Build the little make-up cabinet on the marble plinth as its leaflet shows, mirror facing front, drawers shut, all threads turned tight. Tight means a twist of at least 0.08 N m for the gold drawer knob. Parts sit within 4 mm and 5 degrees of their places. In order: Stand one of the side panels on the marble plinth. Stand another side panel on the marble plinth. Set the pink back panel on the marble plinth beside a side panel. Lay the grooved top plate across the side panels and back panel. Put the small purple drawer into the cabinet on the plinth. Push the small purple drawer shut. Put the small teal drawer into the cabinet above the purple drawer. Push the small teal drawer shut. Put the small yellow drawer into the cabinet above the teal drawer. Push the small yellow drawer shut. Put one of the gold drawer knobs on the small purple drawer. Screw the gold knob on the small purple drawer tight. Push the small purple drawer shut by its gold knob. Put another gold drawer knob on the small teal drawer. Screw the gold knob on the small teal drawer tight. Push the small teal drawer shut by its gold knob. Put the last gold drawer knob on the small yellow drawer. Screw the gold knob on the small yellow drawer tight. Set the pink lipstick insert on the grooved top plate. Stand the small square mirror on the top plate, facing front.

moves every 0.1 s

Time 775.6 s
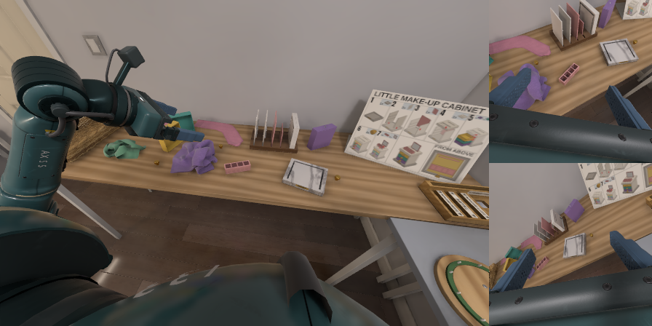C543 R602527286502543590588541479110e630565206 L465552342548558565570520431110e391576291 E515543

hold
E490500
E464501
E432503
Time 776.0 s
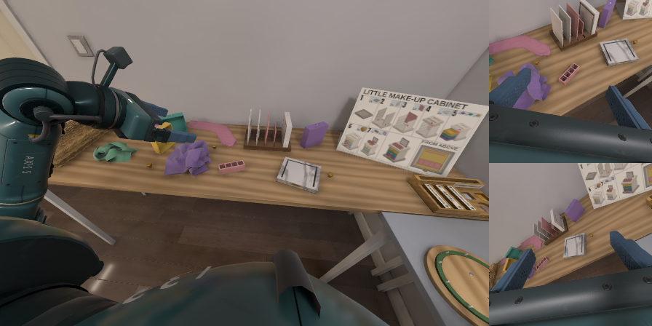C543 R598527293495543590590541485110e631565215 L457552339543558569575520436110e387576282 E511543

E406504
E399504
E414503
E446502
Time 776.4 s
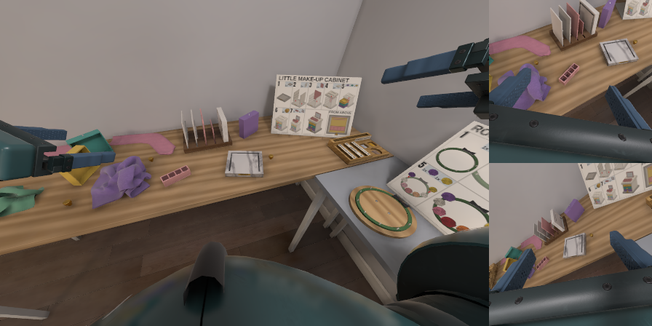C544 R566527326461543581589541521110e627565267 L418551314514558580593520470110e376576234 E488544

hold
hold
hold
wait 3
R500499500 L500499500
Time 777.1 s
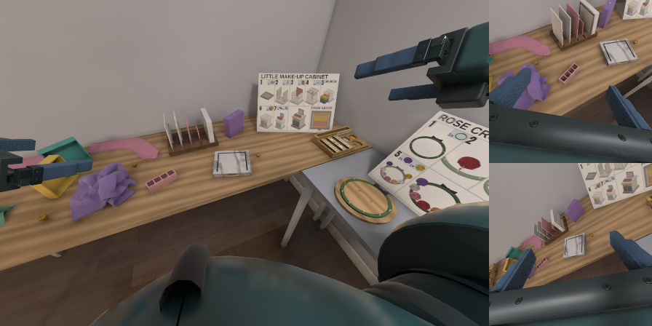C544 R560527329456543579587541526110e625565274 L414551309509558581595520475110e376576227 E485544

R500494500e500494500 L500494500e500494500
R500486500e500486500 L500486500e500486500
R500479500e500479500 L500479500e500479501
R500475500e501474501 L500475500e499475502
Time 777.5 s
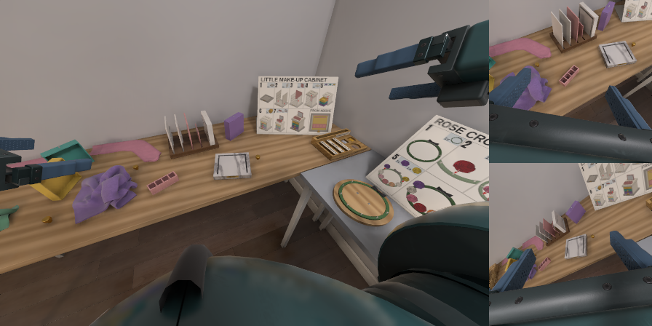C544 R560526329456543579587541526110e625564274 L414551309509558581595520475110e376575228 E485544

R500475500e501474501 L500475500e498475502
R500477500e501477500 L500477500e499477501
R500482500e499482499 L500482500e501482499
R500489500e497490499 L500489500e503488496
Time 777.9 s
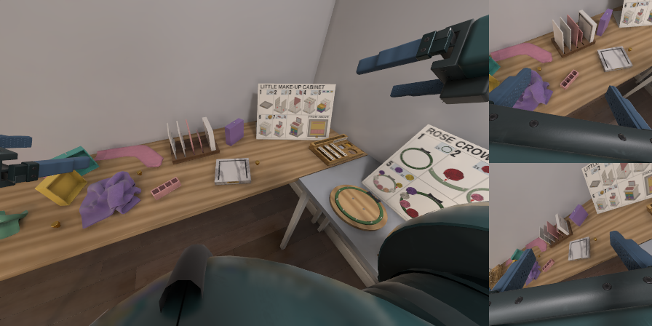C544 R560526329456543579587541526110e625563274 L414550309509558581595520475110e375575228 E485544

hold
R500500500
hold
hold
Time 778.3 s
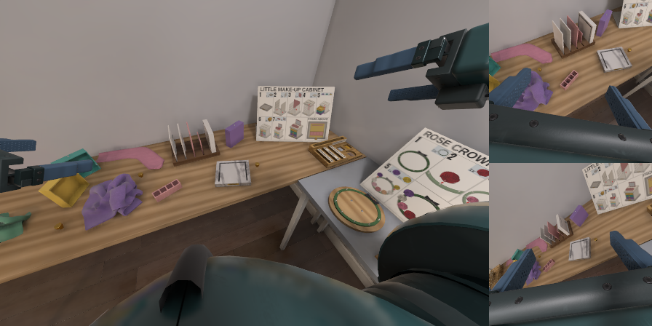C544 R560527329456543579587541526110e625565274 L414552309509558581595520475110e376576227 E485544

hold
R499502501502493499500 L499503508499498499492
R497504503504485498500 L498507517498495499474
R495507505506477499500 L497513529497491498500
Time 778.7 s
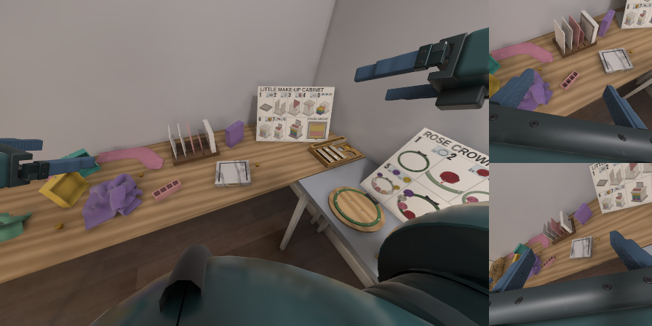C544 R560528330449542575585539536110e623569274 L413553312507559580596518478098e376575230 E485544

R494508505509472499500 L495518536497489497466
R494507505511469502500 L495520537497489497500
R495505505513470504500 L495521534497490497472
R496503505512475506500 L496521529498491497500
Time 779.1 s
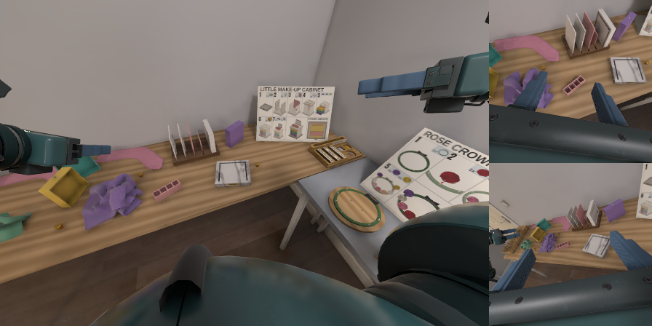C544 R557531332421530553560532573110e615582275 L411561327497563577599513492062e379577240 E485544

R497501505511479508500 L496522526498492498478
R497500506513481511500 L496522524498492498500
R497500508515482515500 L497523525498492498492
R498500511514487518500 L497525525498492498500
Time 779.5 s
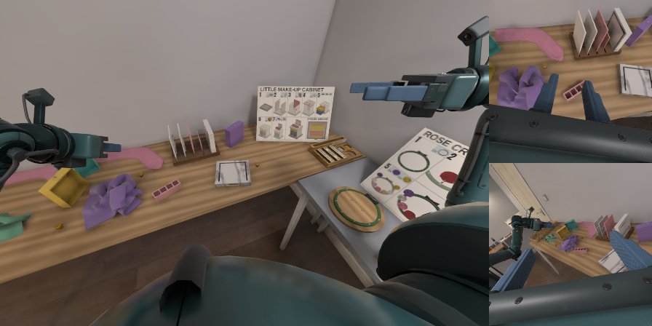C544 R556532335405508530531523592110e606591279 L410571338490566575599510504036e384581247 E485544

R499500512512494520500 L497527525498492498496
R500499513510501522500 L496532527497492497500
R501500514508505522500 L496538529497491497500e519514515
R501502516505510517500 L496541529497491497500e521514514
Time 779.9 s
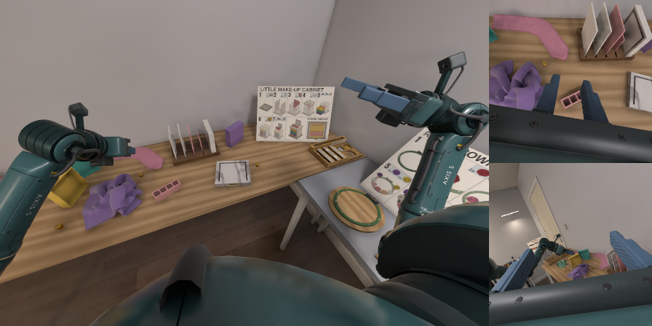C544 R555531341407474527523517596110e590603280 L408585350484569570598507516032e391586253 E485544

R501506516500515510500 L497537526498492498500
R501515516495519500500 L498527519499494499500
R501526517490520490500 L499519512499496499500e504501506
R501533518486520483500 L499509506e499498503
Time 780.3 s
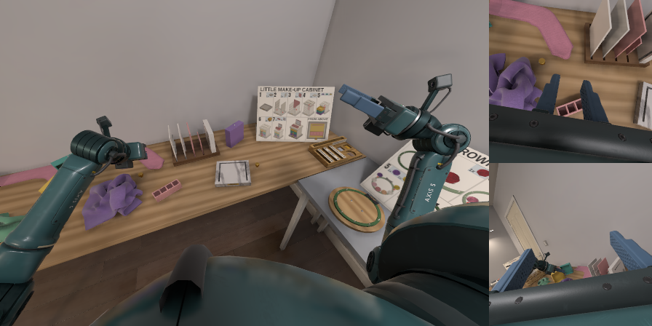C544 R556538348418475551547522586110e586608273 L407597359479572566597505525032e396588257 E485544

R501537517485519480500 L499502502500499500500e499498501
R501538516484518479500
R502538515484517479500e524488491
R503538514484517479500e522487498
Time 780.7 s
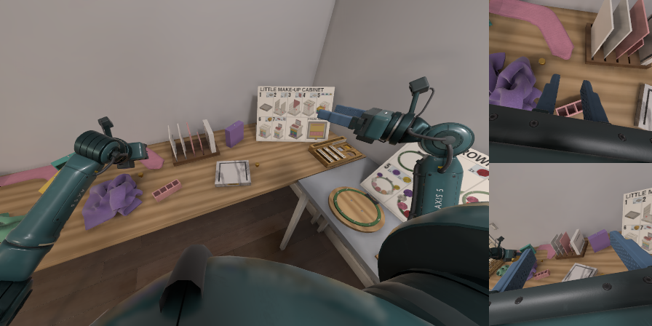C544 R556554354432512573573521565110e596604266 L407598359479572566596505526032e396588258 E485544

R504538513484517478500e522484504
R505536512484517478500e520482510
R506533511486516480500
R505525508489513485500
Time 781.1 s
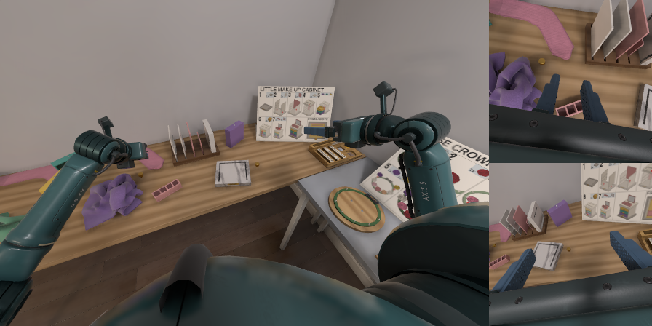C544 R558569359460546579591507542110e604597269 L407598359479572566596505526032e396588258 E485544

R504518506492509489500
R502509503495504494500
R501503501
hold
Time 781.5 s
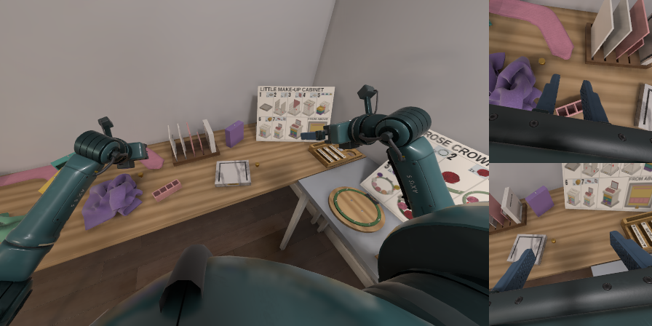C544 R559574361472556578594500534110e606594273 L407598359479572566596505526032e396588258 E485544

hold
hold
B504497501
B511491503
B519484506
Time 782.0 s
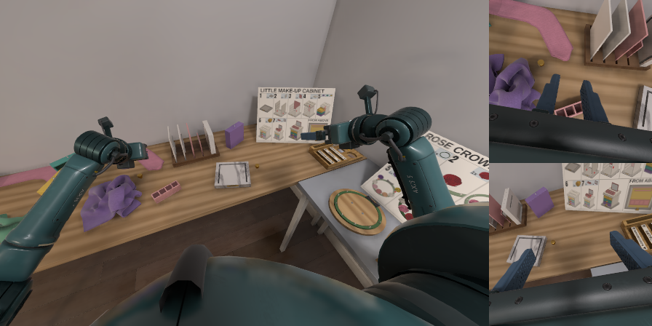C544 R559574361472556578594500534110e606594272 L407598359479572566597505526032e396588257 E485544

B526479509
B532474511
L500501500 B536470512
B540467513
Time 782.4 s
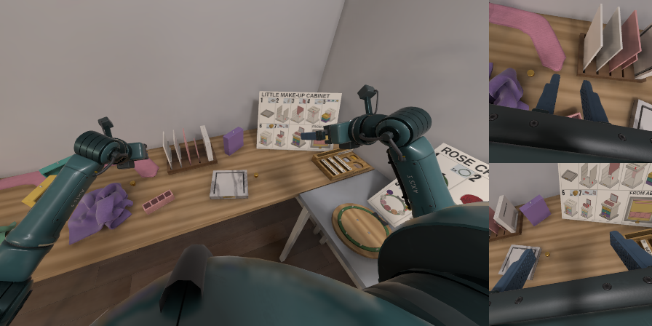C544 R559574361472556578594500534110e605594270 L407598359479572566597505526032e395588256 E485544

B542465513
B543465514
B542466514
B540468513
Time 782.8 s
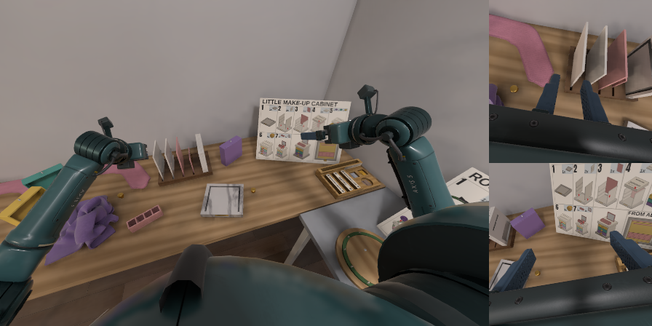C544 R559574361471556578594500534110e605594270 L407598359479572566596505526032e395588255 E485544

B536471511
B531474510
B525479508
B518485506
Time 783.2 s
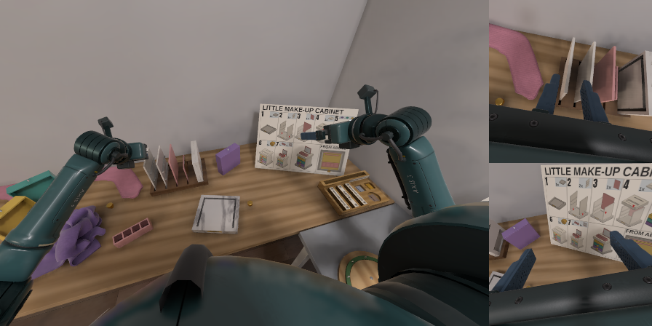C544 R559574361471556578594500534110e606594271 L407598359479572566596505526032e395588256 E485544

B510492504
hold
hold
hold
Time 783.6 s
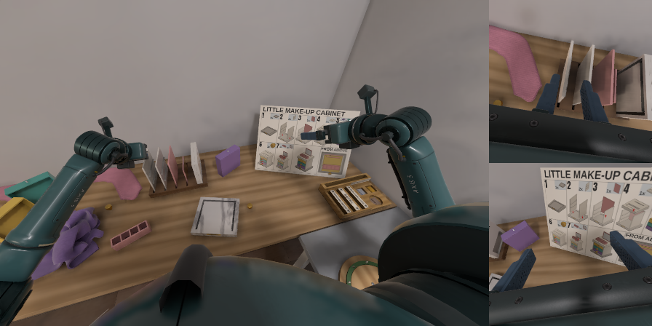C544 R559574361471556578594500534110e606594273 L407598359479572566596505526032e396588258 E485544

hold
hold
hold
L499505500
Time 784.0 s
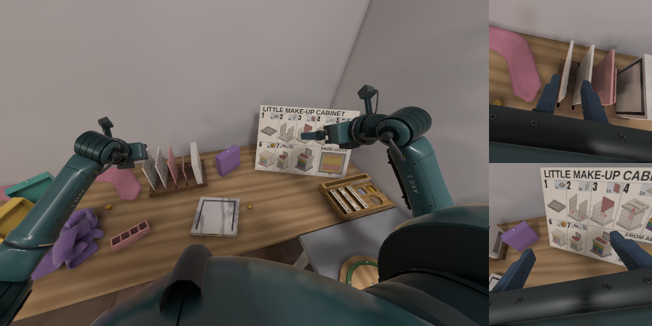C544 R559574361471556578594500534110e606594273 L407598359479572566597505526032e396588258 E485544

L499510501
L499513501
L499511501
hold
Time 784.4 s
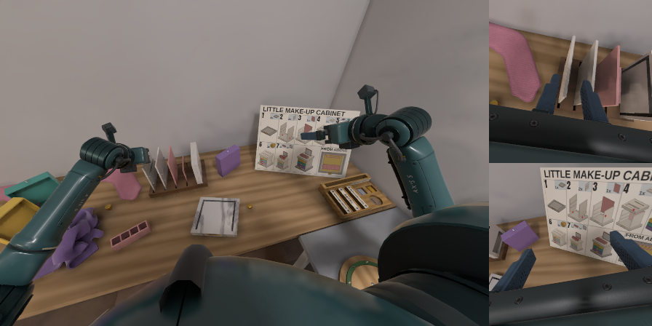C544 R559574361471556578594500534110e606594273 L406603359479572566596505526032e396589256 E485544

L500502500
hold
hold
L498506504500499500500
L496511508
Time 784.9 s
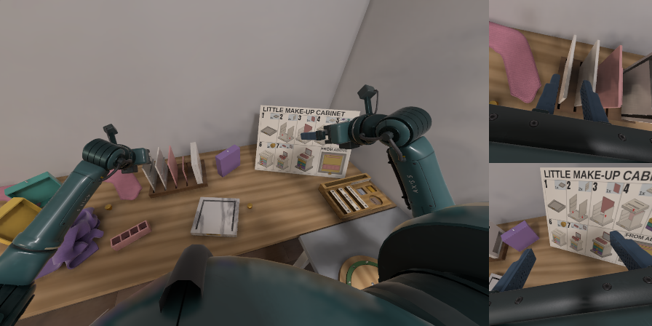C544 R559574361471556578594500534110e606594273 L406605361478572566596505527032e397590256 E485544

L494515511500499500500
L493517513e502497506
L493518515e499493508
L494517515e501494509
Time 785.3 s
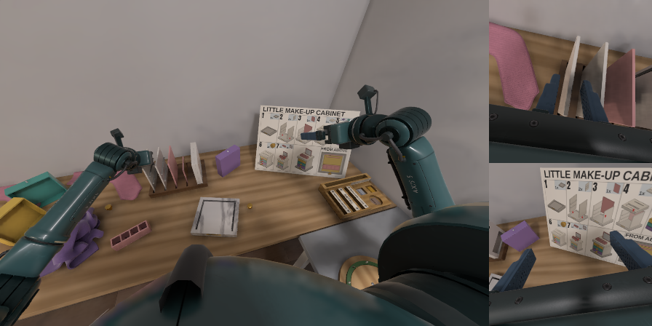C544 R559574361472556578594500534110e606594273 L403612366478572566596505527032e397589259 E485544

L495514513
L497510510500500500500
L499506505
hold
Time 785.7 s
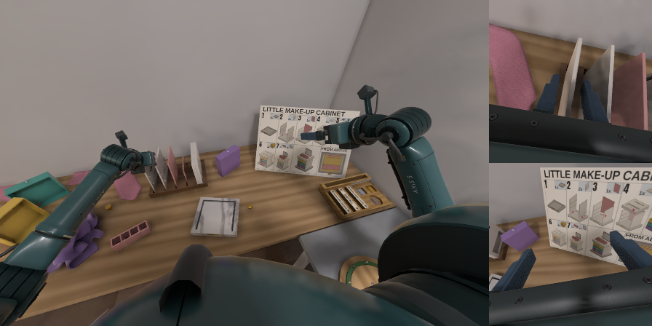C544 R559574361472556578594500534110e606594273 L402616370478572566596505527032e399588261 E485544

hold
L500500500500500500468
hold
hold
